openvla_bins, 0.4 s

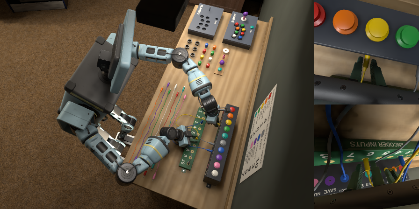R 222 198 1433, 79 22 58, -11 -87 48, 21. L 353 110 1464, 37 56 74, -36 82 -44, 19. Base. Camera 1396, -1 -49 -87

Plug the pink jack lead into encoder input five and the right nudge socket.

122 126 123 128 127 128 48 126 124 123 128 128 128 60 128 128 128
